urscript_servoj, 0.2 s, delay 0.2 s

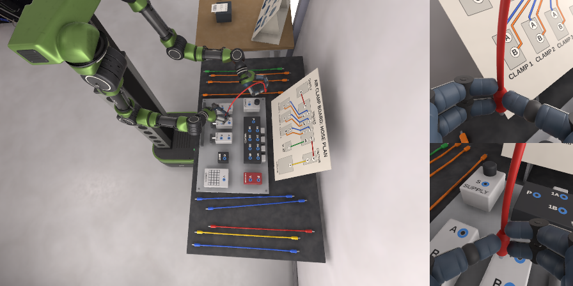R joints 11 -21 114 59 -80 24, 472 -138 932, 80 29 -52, 41 -90 14, 4, tips 0 -9 127, 12 12 131, -12 12 132. L joints -10 12 80 64 -64 6, 681 -29 990, 84 -51 -20, -54 -77 -34, 4, tips 0 9 128, 12 -12 131, -12 -12 132. Torso joints 700. Base. Camera 546 -693 2014, -12 33 -94, 99 4 -11
servoj([0.1847, -0.3663, 1.9900, 1.0366, -1.3978, 0.4198]) # right
rq_move(247) # right
set_thumb([0.000, -0.009, 0.127]) # right
set_index([0.012, 0.012, 0.131]) # right
set_middle([-0.012, 0.012, 0.132]) # right
servoj([-0.1832, 0.2097, 1.4029, 1.1176, -1.1246, 0.1033]) # left
rq_move(247) # left
set_thumb([0.000, 0.009, 0.128]) # left
set_index([0.012, -0.012, 0.131]) # left
set_middle([-0.012, -0.012, 0.132]) # left
set_torso([0.700])
set_base([0.000, 0.000, 0.0000])

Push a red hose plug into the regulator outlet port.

servoj([0.2975, 0.0467, 1.4803, 1.2324, -1.6258, 0.0088]) # right
rq_move(255) # right
set_thumb([0.000, -0.001, 0.123]) # right
set_index([0.012, 0.005, 0.126]) # right
set_middle([-0.012, 0.002, 0.126]) # right
servoj([-0.3202, 0.0172, 1.5548, 1.1635, -0.8277, 0.3249]) # left
rq_move(255) # left
set_thumb([0.000, 0.001, 0.124]) # left
set_index([0.012, -0.004, 0.127]) # left
set_middle([-0.012, -0.002, 0.126]) # left
set_base([0.000, 0.000, -0.0002])
